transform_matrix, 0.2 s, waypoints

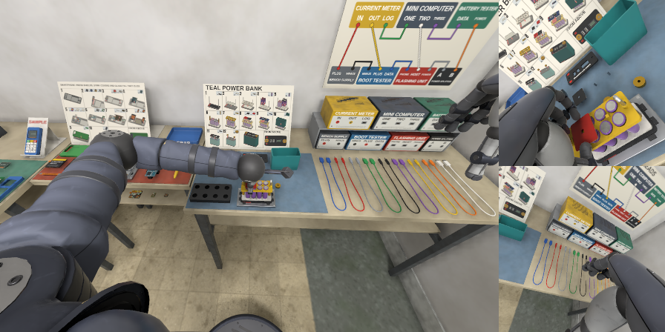R 445 -193 440, 0 0 -100, 100 0 0, 96, tips 15 -12 123, 21 106 124, 4 106 125, -13 107 122, -28 104 102. L 533 172 85, -3 9 -100, -95 -32 0, 22, tips 17 -21 107, 17 -71 108, 6 -45 63, -10 -43 56, -22 -42 51. Base. Camera 126 27 620, 66 24 -71, 34 -94 0
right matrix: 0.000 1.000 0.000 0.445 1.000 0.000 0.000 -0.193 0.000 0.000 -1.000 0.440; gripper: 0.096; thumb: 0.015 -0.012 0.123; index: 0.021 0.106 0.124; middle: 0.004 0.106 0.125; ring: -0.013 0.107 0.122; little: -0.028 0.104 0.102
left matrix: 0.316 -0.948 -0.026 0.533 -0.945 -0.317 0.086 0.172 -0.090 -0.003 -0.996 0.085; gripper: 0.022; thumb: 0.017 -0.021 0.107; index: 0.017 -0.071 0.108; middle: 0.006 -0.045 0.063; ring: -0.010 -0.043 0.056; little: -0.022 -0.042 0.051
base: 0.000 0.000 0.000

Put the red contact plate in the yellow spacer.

left matrix: 0.321 -0.947 -0.028 0.533 -0.942 -0.322 0.091 0.172 -0.095 -0.003 -0.995 0.081; gripper: 0.006; thumb: 0.017 -0.027 0.105; index: 0.018 -0.064 0.106; little: -0.021 -0.041 0.051
